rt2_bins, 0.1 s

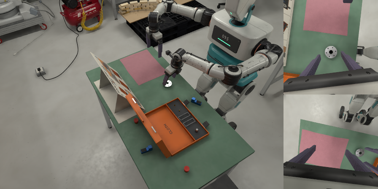R 432 -341 149, 0 0 -100, 0 100 0, 128. L 470 -110 67, 5 -24 -97, -98 -21 0, 87. Base. Camera 1099 630 1087, -31 -56 -77, -84 54 -5

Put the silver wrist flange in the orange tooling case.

0 128 128 128 128 128 128 0 128 126 121 128 128 128 80 128 128 128
